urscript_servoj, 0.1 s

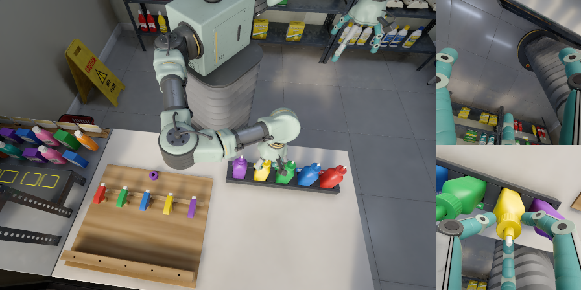R joints 93 42 -96 108 -122 104 8, 479 -198 163, 0 -1 -100, -90 -43 0, 41, tips 0 -28 146, 25 15 146, -25 14 146. L joints 127 38 -99 98 -104 125 -74, 452 200 415, 0 0 -100, 0 -100 0, 142, tips 0 82 147, 71 -41 147, -71 -41 147. Torso joints 455. Base. Camera 581 -548 879, -34 34 -88, 72 69 -1
servoj([1.6273, 0.7246, -1.6784, 1.8780, -2.1257, 1.8086, 0.1427]) # right
rq_move(181) # right
set_thumb([0.000, -0.028, 0.146]) # right
set_index([0.025, 0.015, 0.146]) # right
set_middle([-0.025, 0.014, 0.146]) # right
servoj([2.2109, 0.6718, -1.7215, 1.7039, -1.8125, 2.1857, -1.2951]) # left
rq_move(0) # left
set_thumb([0.000, 0.082, 0.147]) # left
set_index([0.071, -0.041, 0.147]) # left
set_middle([-0.071, -0.041, 0.147]) # left
set_torso([0.455])
set_base([0.000, 0.000, 0.0000])

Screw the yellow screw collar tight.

servoj([1.6884, 0.7204, -1.7638, 1.8760, -2.0522, 1.7268, -0.4906]) # right
set_middle([-0.024, 0.013, 0.146]) # right
set_base([0.000, 0.000, 0.0002])
